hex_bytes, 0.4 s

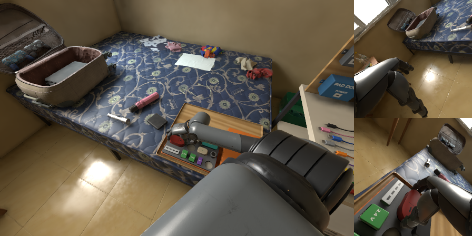R 4 673 406, 0 100 0, -93 0 36, 84, tips 17 -2 124, 28 97 125, 6 99 124, -14 43 57. L -573 389 -57, 0 100 0, 62 0 -79, 96, tips 17 13 122, 29 -106 123, 6 -107 125, -18 -107 121. Base. Head -38 50. Camera 723, 0 77 64, 100 0 0

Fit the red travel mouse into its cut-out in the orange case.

7FA805863800800800473800800800800800800800800800800800800800800800800800800000800800800800800800800800800800800800800800800800800
